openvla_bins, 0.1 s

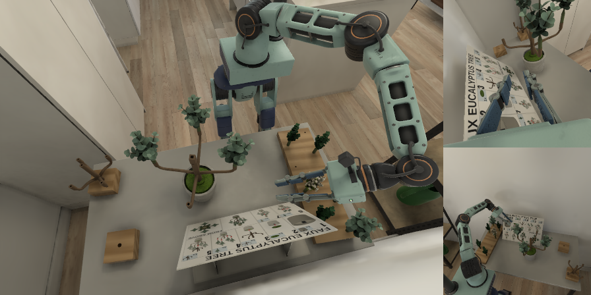R 175 119 578, -84 24 48, 4 -86 51, 31. Base. Camera 843, -3 -51 -86

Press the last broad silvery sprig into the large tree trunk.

147 126 130 128 122 120 58 128 128 128
